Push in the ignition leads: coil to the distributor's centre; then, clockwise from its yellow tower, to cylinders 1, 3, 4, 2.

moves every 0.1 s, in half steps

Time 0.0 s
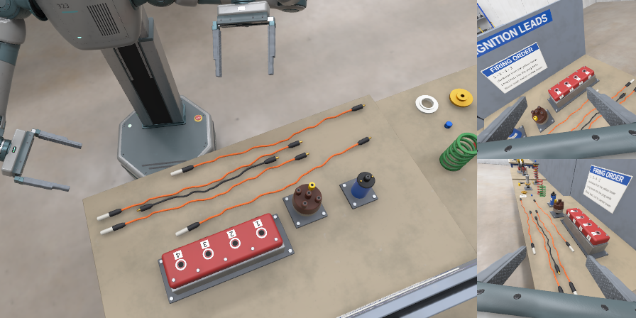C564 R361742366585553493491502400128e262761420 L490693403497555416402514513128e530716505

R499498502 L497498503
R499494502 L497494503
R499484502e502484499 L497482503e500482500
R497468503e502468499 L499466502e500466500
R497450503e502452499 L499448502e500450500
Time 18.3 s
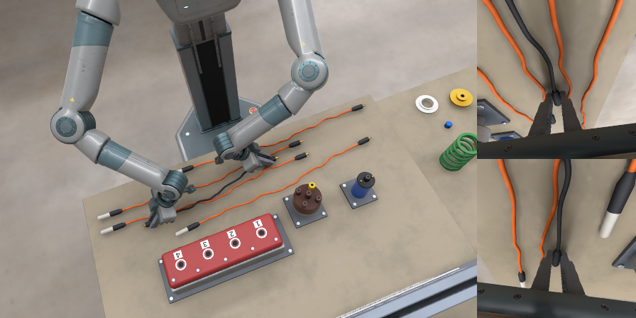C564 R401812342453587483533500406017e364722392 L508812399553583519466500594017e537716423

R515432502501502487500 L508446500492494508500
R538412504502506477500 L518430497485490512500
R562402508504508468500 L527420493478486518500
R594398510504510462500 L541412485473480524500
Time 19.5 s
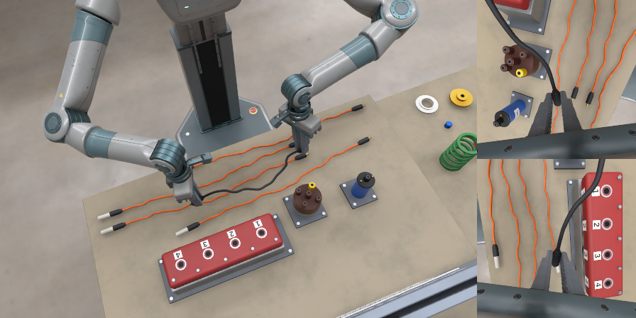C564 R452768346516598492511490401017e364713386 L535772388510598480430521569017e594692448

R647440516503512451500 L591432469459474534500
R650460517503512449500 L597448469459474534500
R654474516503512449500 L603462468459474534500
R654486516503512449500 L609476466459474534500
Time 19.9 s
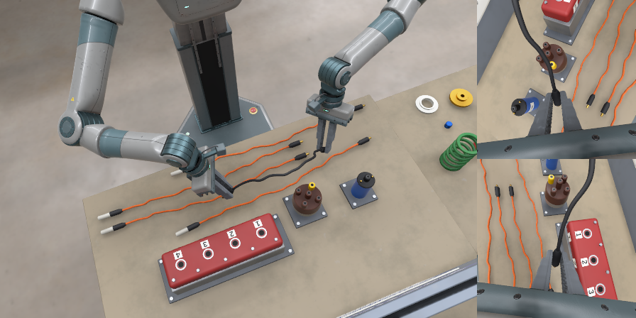C564 R474762348539592492503490401017e372719386 L549764383497592462419520555017e609690470

R656490516503512449500 L612484463459472532500
R654492516503512451500 L613490465459472532500e532510611
R654494516503512451500 L611494466459474532500e525508601
R652496517503514451500 L604496463459474532500
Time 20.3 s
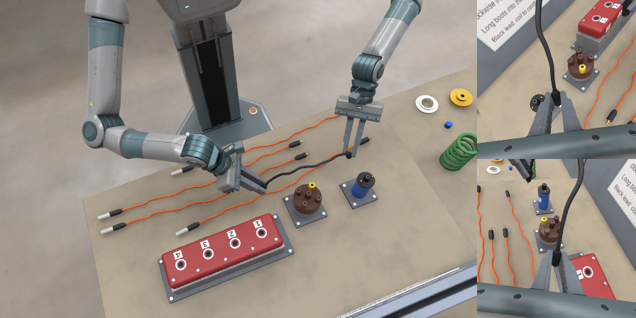C564 R504761351564576490493493400017e383729390 L570763376487578439407513535017e616691490

R649498515503514449500 L595500462461476531500
R640502512501514452500 L578504460464478528500
R627510509501512456500 L560510461469480523500
R603518505501508466500 L538514463476484517500
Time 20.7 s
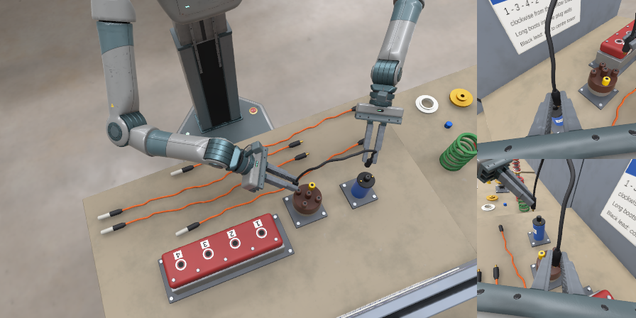C564 R527761353581557486484498401017e396740397 L583764369485562423402503521017e616695499

R577522500500506475500 L519516464483490513500
R551522497500504485500 L504514470489494507500
R531516498 L498510478
R515508500 L495506489
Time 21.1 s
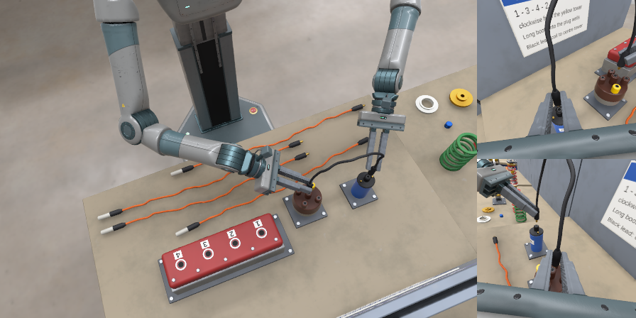C564 R536765352585550485482500402017e404744402 L585767364485557419402500518017e614701498

hold
hold
hold
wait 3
R494498500 L494496502
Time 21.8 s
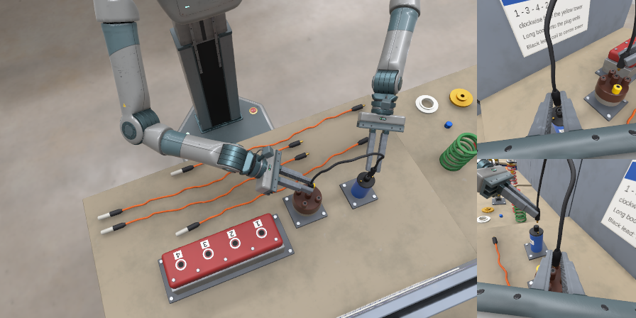C564 R537765352585550485482500402017e404744402 L585767364485557419402500518017e614702498

L492496502
hold
hold
hold
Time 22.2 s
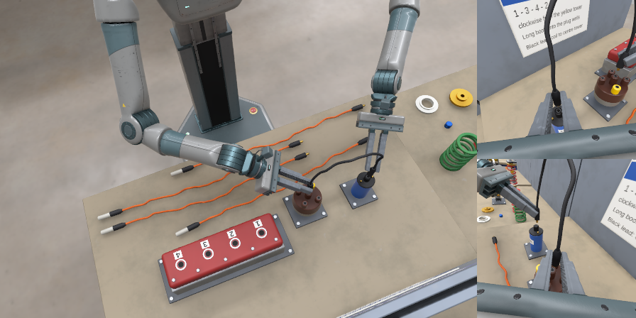C564 R536765352585550485482500402017e404744402 L584767364485557419402500518017e614702498

R499506504 L499504504
R500512506 L502512508
R502520508 L502520508
R499524504 L502524506
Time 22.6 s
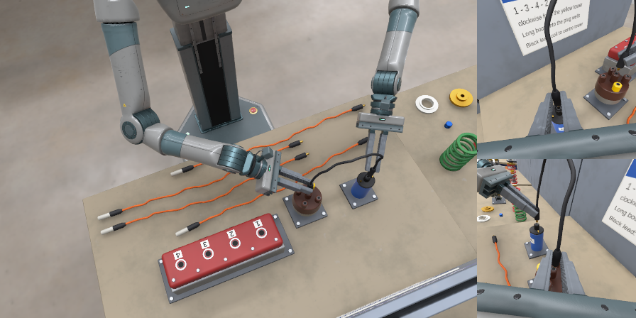C564 R537768353585550485482500402017e404745402 L585769365485557419402499518017e614703498

R499528502 L499526502
R496530501 L496528501
R498530501 L496530501502500499500
R498532501499500504500 L496536501504500499500e493508481
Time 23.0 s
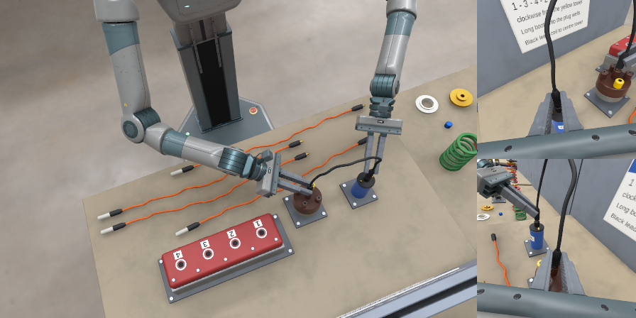C564 R537772353586549485482500402017e405746404 L585773365485556419402500518017e613705498

R498540501 L498540501506500498500e494506477
R498542501502500508500 L498546501508500498500
R498544501 L498546501
hold
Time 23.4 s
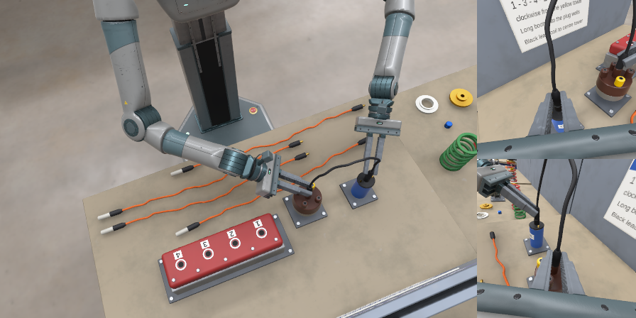C564 R537774353586549484482499402017e406746404 L585774365485556418402500518017e612706496

L498538501
hold
R498532501503500510500
hold
hold
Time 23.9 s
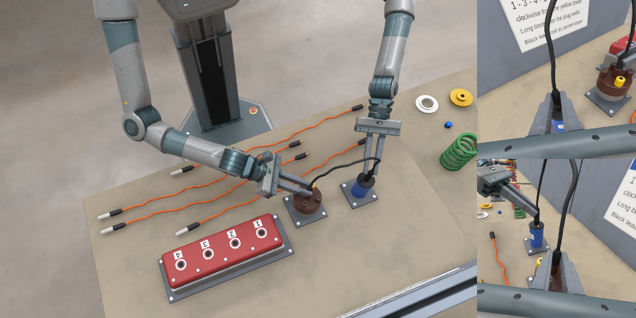C564 R537774353585550484482499402017e406746404 L585774365485555418402500518017e612706496

hold
R496514501504500505500 L498516501508498500500
R496498501502500501500 L498496501504498501500
R496496501 L498492501
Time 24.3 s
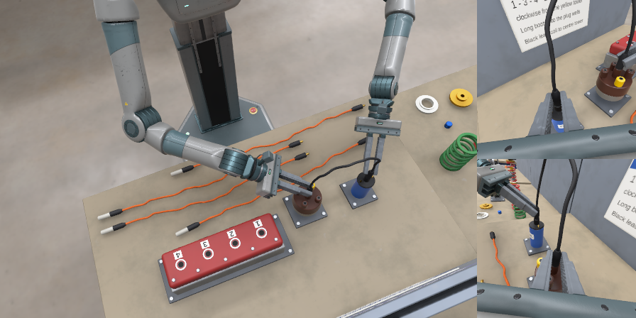C564 R537774353585550484482500402017e405746404 L585774365485556419402500518017e612706497

R496494501
L496492501502500499500
hold
hold
hold
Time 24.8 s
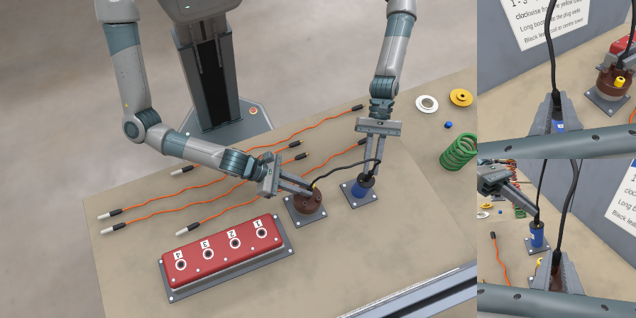C564 R537774353585551485482500402017e405746404 L585774365485557419402499518017e613705497

L497496503
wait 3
R494494502498500499510 L497496503500500500510
R494494502498500499507 L497496503500500500507
hold
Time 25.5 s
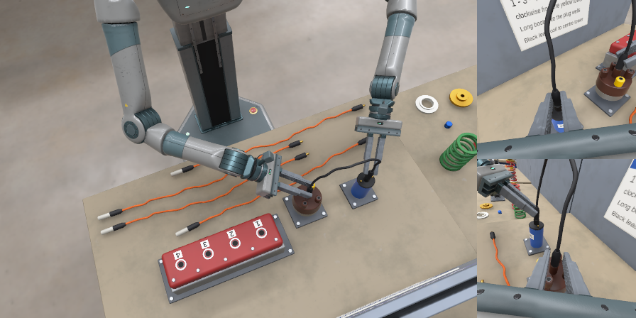C564 R537773353585550484482500402027e405746404 L585774365485557419402499518017e613705497

R497500503500500500500
hold
hold
hold
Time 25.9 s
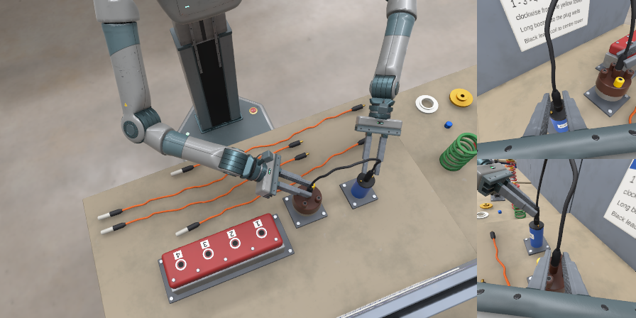C564 R537773353585550484482500402024e405746404 L585774365485557419402499518027e613705497

R495496504 L498496507
R489490505 L499488513
R472480505499498504500 L502482524503502497500
R456472506499496511500 L504478538508504492500
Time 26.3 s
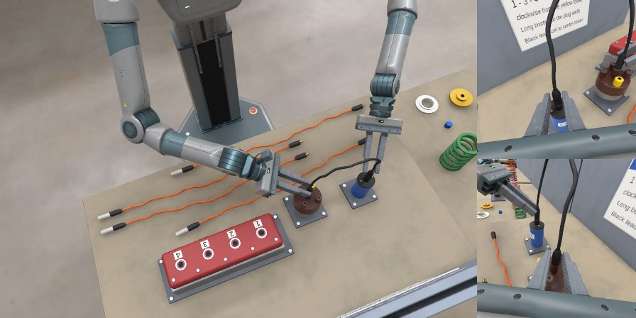C564 R536772353585551484482500402024e403746404 L585773366485558420402499518024e613704499

R432470502498494523500 L507482550519510485500
R410472497497490536500 L507490558527516478500
R387480489494486547500 L510508561538522471500
R367490484492484556507 L509524562543526468507
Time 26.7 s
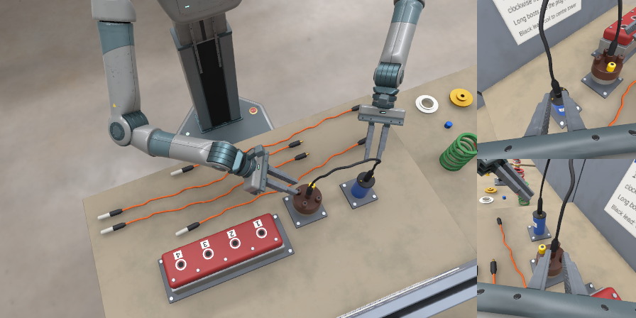C564 R523768353575564487487495401024e396739397 L587771375486569429404508526024e617694500

R355498479492484562500 L511534563548528464500
R349500477493482566500 L511538563550528464500e500462446
R346502475491482567500 L511538563550528464500e494474441
R344502474492482569500 L513538563550528464500e491480436
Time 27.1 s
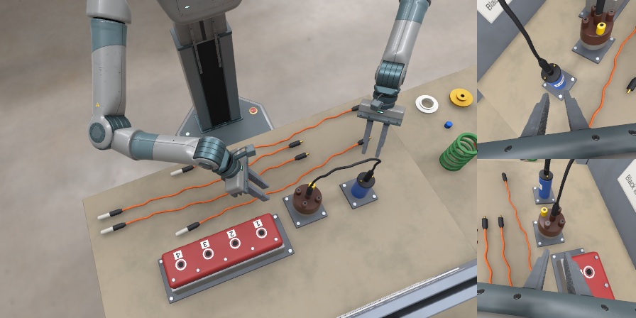C564 R499768349550586489500488401031e388726387 L590778385493588452412517544031e617687493

R342502475492482569500 L513540563550528464500
R342502475494482568500 L513540563550528462500
R347506477494482568500 L512540561550528462500
R351514476494482568500 L512540561550528462500
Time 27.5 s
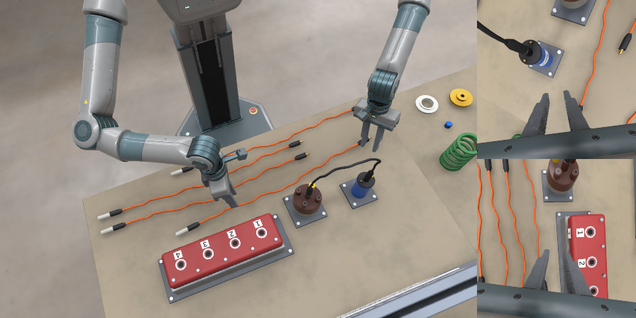C564 R474769345515598488515486402031e384715380 L592785395507597478425520563031e615686483

R364534479491482567500 L512540561552528461500
R376558480491482567500 L514540560550528462500
R394586483491482567500 L514538560550528462500
R407606486491484567500e561510496 L513538563550528462500
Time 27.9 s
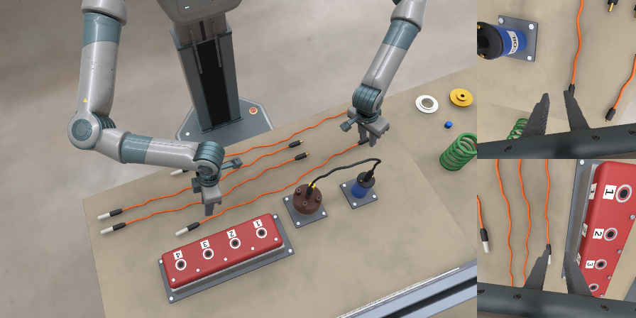C564 R453778341480596483530489405031e385711378 L594792405527596504440514579031e610688471

R420610488492484562500e572516499 L512536559546526465500
R431604490492486556500e576506496 L510532553543524468500
R446580492494488545500e566506499 L509524541532518475500
R461556494496492530500e552508500 L505516528524514481500
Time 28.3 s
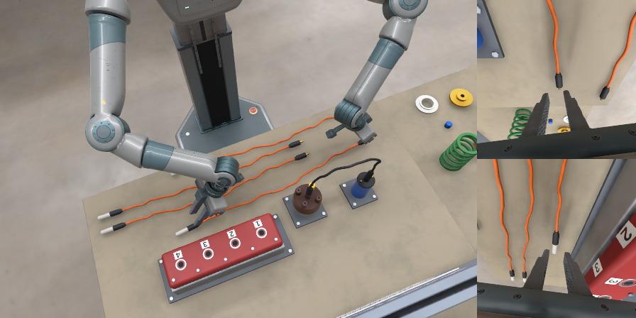C564 R442794339453586477539497408031e396713378 L596798413544587520453504588031e603693460

R477532498496494518500 L502508516
hold
hold
R499500502500500500500
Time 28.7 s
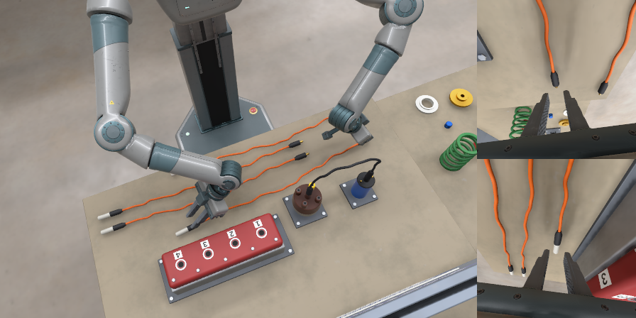C564 R439800339445580474542500409031e399714378 L597800416551583524457500590031e601694457

L499498502
R499498502
L499498502
hold
L499498502
hold
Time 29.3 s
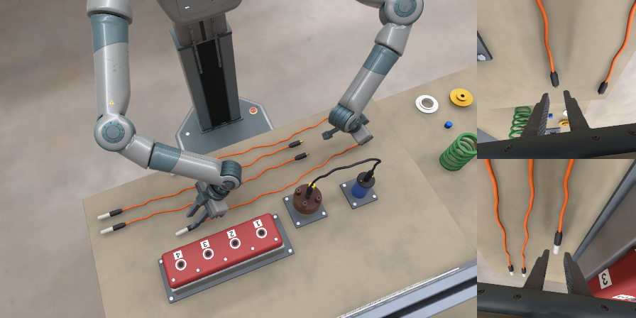C564 R439800339445580474542500409031e399714378 L597800416551583524457500590031e601694458

hold
R498508501 L499508502
R496518501 L499518502
R496538501501498498500 L499538502501500498500
R494552500503496495500 L498552501
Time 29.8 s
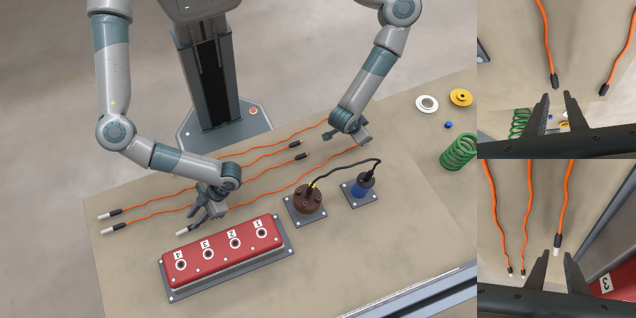C564 R438802339445580474542500409031e400715379 L597802416551583525457500590031e600696457

R494558500 L498558501
R494554500 L496552499
R496540501 L498540501
R498526501 L498526501
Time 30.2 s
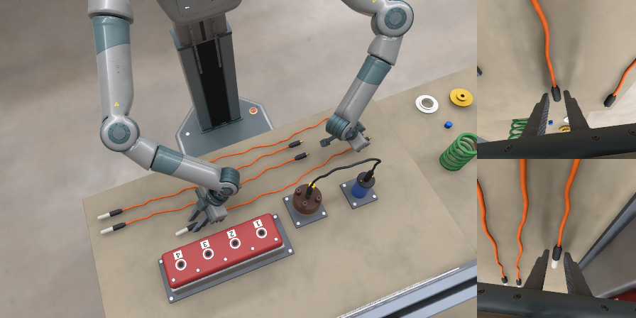C564 R438812338447581475543500410031e401719381 L597812416551582525457499590031e596702455

R499512502 L499514502
R499506502
hold
R498500501500500500469 L499498502500500500469
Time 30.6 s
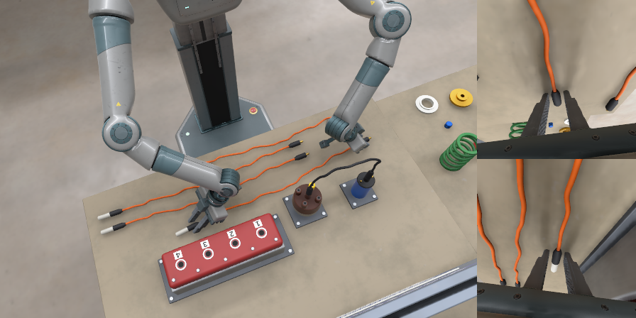C564 R438814338447581475544500410031e402720381 L597814416551582525457500590031e596703455

hold
R499498502
hold
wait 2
R499488502499500498500 L498488501
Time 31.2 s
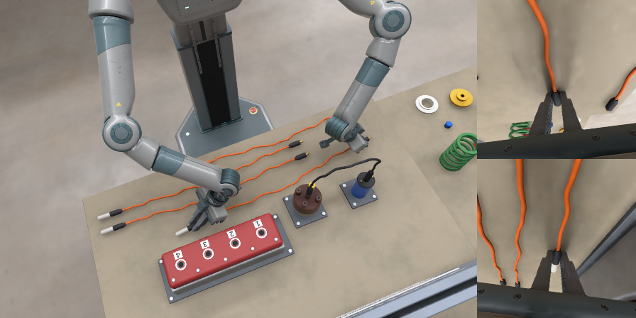C564 R438814338447581475544500410017e402720381 L597814416551582525457500590017e596703455

R498474501 L498474501498500501500
R502448499501502489500 L495448497493498506500e524460512
R506424498505504480500 L490424492488496516500
R515398494510506466500 L476400482479492529500
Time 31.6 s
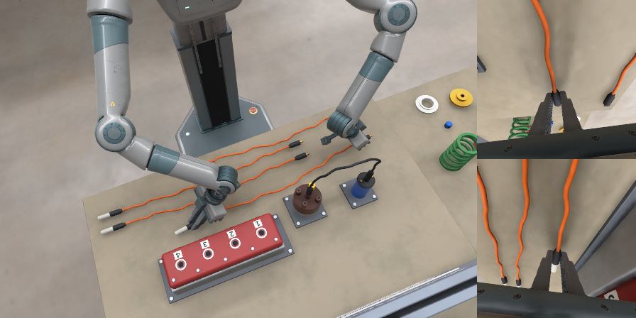C564 R438807338451584475543498410017e397716379 L597807415549584523456501590017e599698457

R527382493514508453500 L463384469469490539500
R539372485517510441500 L446376454463486547500
R551368482520512435500 L435372445458486553500
R556366479520514430500 L429372436457486557500
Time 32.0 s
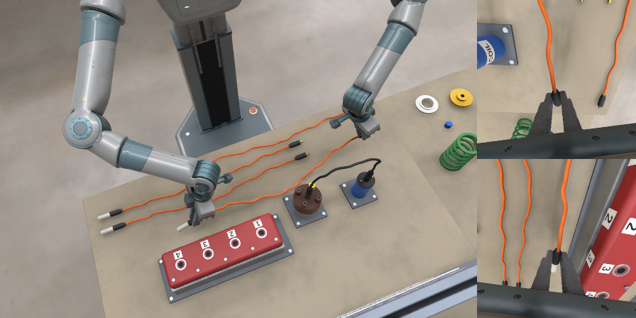C564 R444787336477596485537494407017e381705376 L589788409525596508449506586017e610685470

R558366478520514428500 L426374433456486558500
R560372476520514428500 L421388430456484558500e531468570
R564382474520512428500 L416404426454484558500
R573404470520512428500 L408430419454484558500
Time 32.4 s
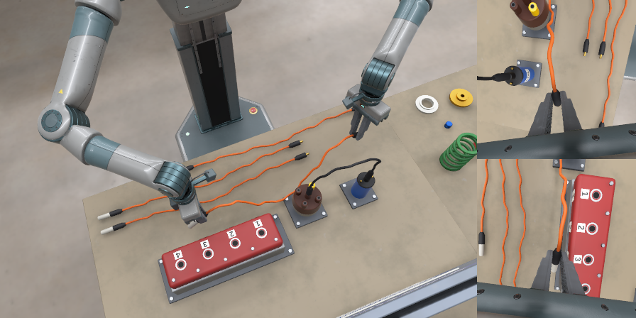C564 R454767332516599497527493404017e370699377 L577769397494598484439509579017e616679482

R584426467518512429500 L402452413454486558500
R597452461518514429500 L399474409454486558500
R607472461518514429500 L398486407454486558500
R608490464519514431500 L403496410456486558500e485566498
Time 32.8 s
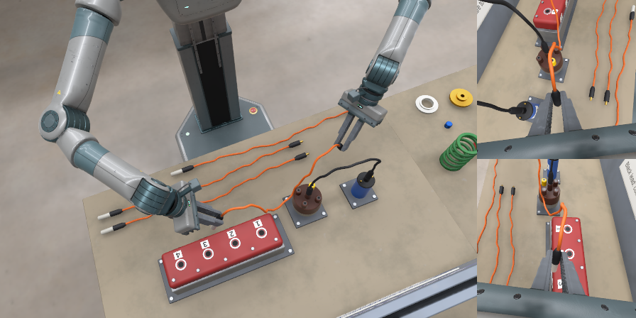C564 R470757326554584505517495402017e370704379 L560763382466584459431507572017e616685486

R602500472516512436500 L411502416458486553500
R595510485513512447500 L423510423465486545500
R588516495509510458500 L434516431472488535500
R580518503505506474500 L443520437481492522500
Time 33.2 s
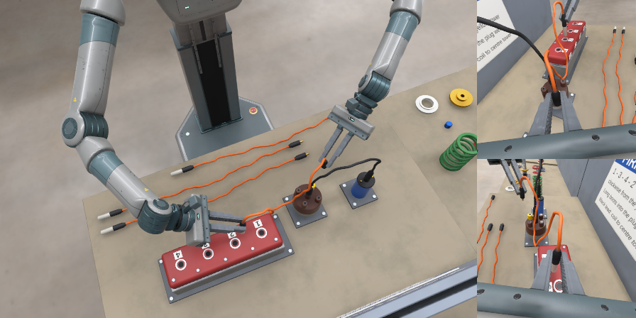C564 R484758322576564508511499401017e378715382 L548764370450564442425502566017e613697484

R570516506 L452518445
R553512506500502494500 L462514459
R537508507 L472510474
R520504505 L484504488
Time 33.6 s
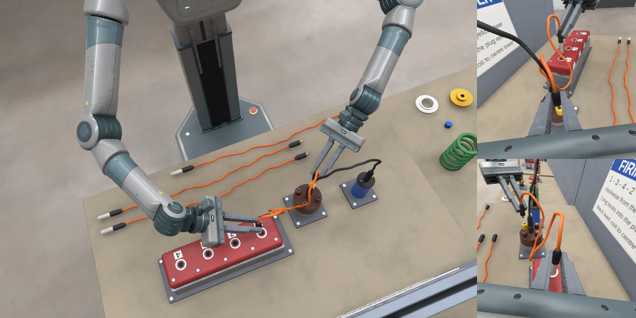C564 R496761322582557507509500400017e385719383 L540767361447557437423500564017e609702478

L493500496
hold
hold
hold
hold
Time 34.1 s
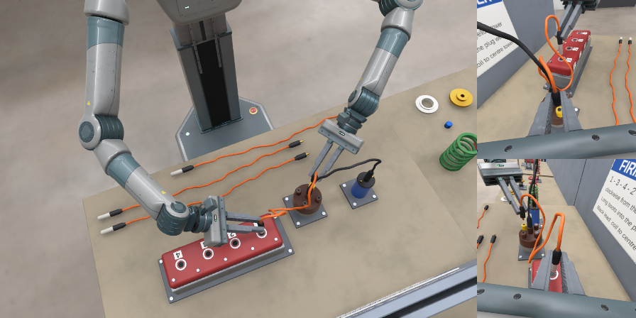C564 R497761323582557507509500400017e386719383 L540768360447557437423500564017e608702477

R499506504 L497504503
R499516504 L497512503
R499528504 L497518503
R499534502 L496522501
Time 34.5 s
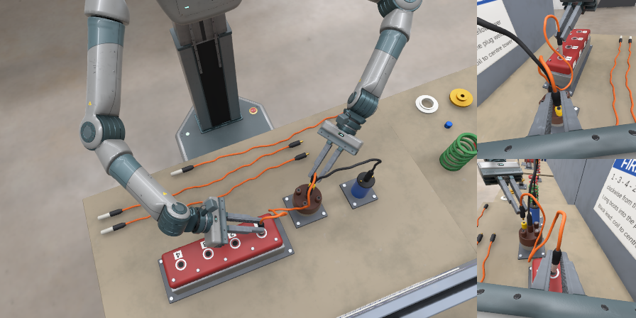C564 R498764323582557507509500400017e387720383 L540770360447557437423500564017e608704477

R499540502 L496522501
R499544502500500500500 L498522501
R497548503 L499524502
R497552503 L499526502
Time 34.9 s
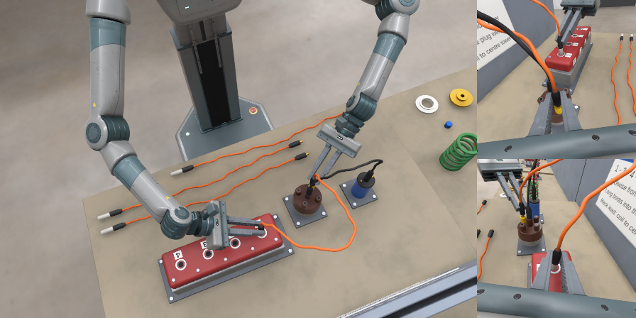C564 R498772323582556507509500400017e389723385 L540774360447557437423500564017e606706477

R499550502 L497526503501500498500
R499552502499500504500 L496532501503500497500
R499556502500500508500 L496534501505500496500
R499558502501500510500 L496540501
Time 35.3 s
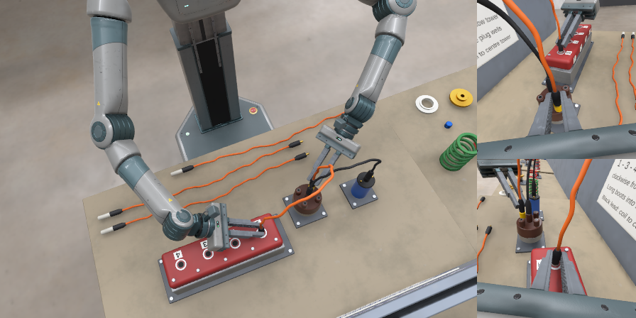C564 R498776323582556507509499400017e392725386 L540776360448557436423501564017e605708476

R499548502 L498536501
hold
L497532503507500496500
hold
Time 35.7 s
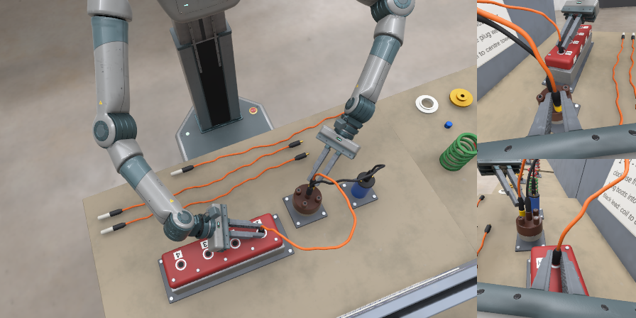C564 R498778323582557507508499400017e394725386 L540777360448556436423501564017e605709476

hold
hold
hold
hold
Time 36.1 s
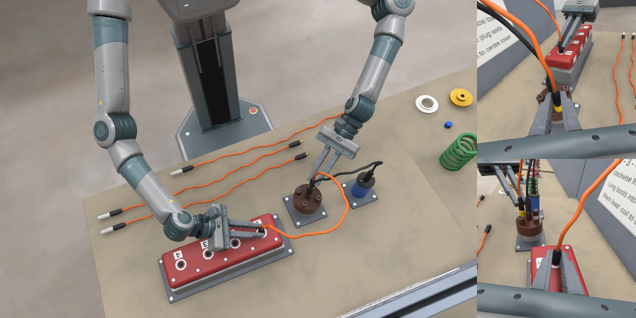C564 R498778323582557507508500400017e394725385 L540777360448556436423501564017e605709476

hold
hold
R499512502501500504500 L497514503505502496500
R497498503501500502500 L499496502502502499500
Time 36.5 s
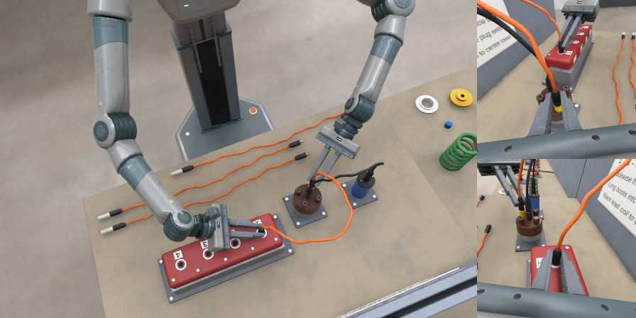C564 R498778323582557507508500400017e394725386 L540777360448556436423501564017e605709476

R497494503 L499492502
hold
L497492503
hold
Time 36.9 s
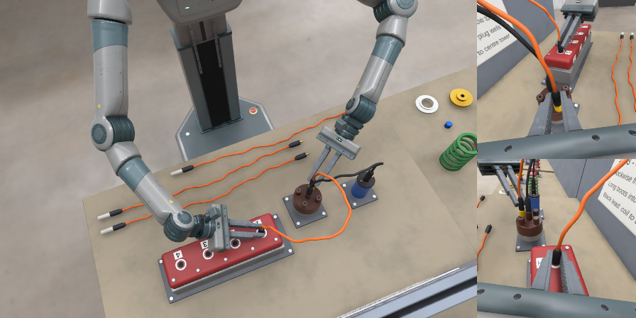C564 R498778323582557507509500400017e392726386 L540777360447557437423500564017e605708477

hold
hold
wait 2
R497496505 L497496503
hold
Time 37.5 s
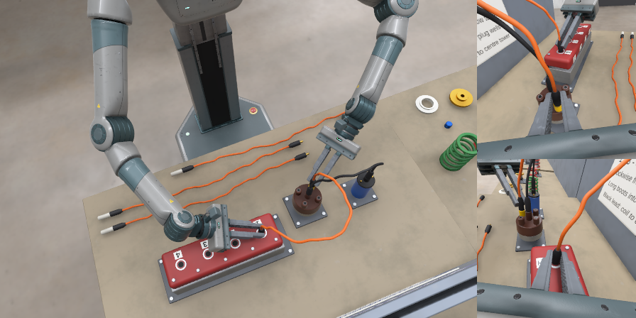C564 R498778323582557507508500400017e391726386 L540777360447557437423500564017e606708477

hold
hold
R497496505500500500510 L497496503500500500510
R497496505500500500507 L497496503500500500507
